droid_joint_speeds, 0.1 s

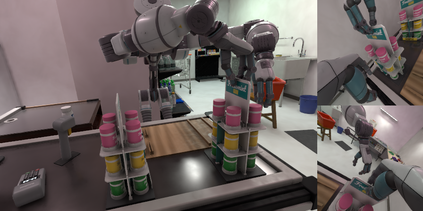R joints 115 11 -77 56 111 -69 -46, 871 141 336, 2 8 -100, 6 100 8, 0, tips 21 48 153, 30 67 154, 6 67 154. L joints 128 59 -111 97 85 -43 17, 804 299 223, 0 0 -100, -90 43 0, 53, tips 21 -21 153, 30 -95 154, 5 -94 155. Torso joints 454. Camera 1427 -242 469, -93 17 -31, 20 98 -7

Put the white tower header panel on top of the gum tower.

[-0.06, 0.01, 0.00, 0.05, -0.04, 0.05, 0.01, 1.00, 0.000, 0.000, 0.000, 0.000, 0.000, 0.000, 0.000, 0.000, 0.000, 0.01, 0.01, 0.00, 0.01, -0.01, 0.00, 0.01, 0.55, 0.000, 0.000, 0.000, 0.000, 0.000, 0.000, 0.000, 0.000, 0.000, 0.000]
